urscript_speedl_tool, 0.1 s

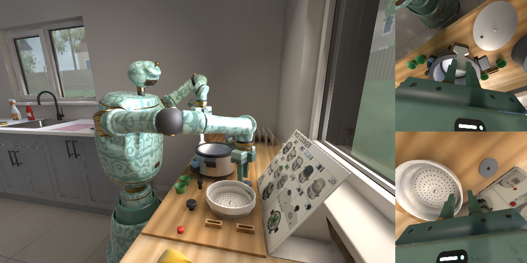R 175 359 663, 0 100 0, 69 0 72, 30. L 17 223 975, 0 100 0, 83 0 56, 21. Base. Camera 457, -1 24 97, 100 3 0

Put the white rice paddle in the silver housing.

speedl(in_tool([0.000, 0.000, 0.000, 0.00, 0.00, 0.00]), a=5) # right
rq_move(186) # right
speedl(in_tool([-0.002, -0.002, 0.014, 0.00, 0.00, 0.00]), a=5) # left
rq_move(234) # left
set_base([0.000, 0.000, 0.00])
